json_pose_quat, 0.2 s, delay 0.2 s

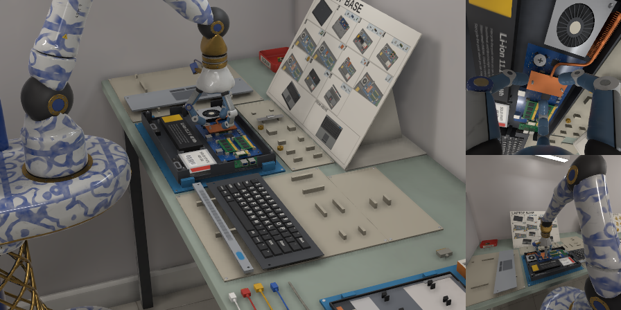R 454 23 29, -1 0 -100, 97 -24 -1, 53, tips 0 -34 136, 30 17 136, -30 17 135. Base. Camera -69 -1615 832, 29 84 -46, 94 -34 -3
{"arm": {"position": [0.454, 0.023, 0.029], "rotation": [0.005, -0.786, -0.618, 0.004], "gripper": 0.053, "thumb": [0.000, -0.034, 0.136], "index": [0.030, 0.017, 0.136], "middle": [-0.030, 0.017, 0.135]}, "base": [0.000, 0.000, 0.000]}

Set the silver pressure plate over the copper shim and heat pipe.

{"arm": {"position": [0.494, 0.032, 0.044], "rotation": [0.003, -0.618, -0.786, 0.004], "gripper": 0.030, "thumb": [0.000, -0.023, 0.133], "index": [0.020, 0.011, 0.133], "middle": [-0.019, 0.011, 0.132]}}
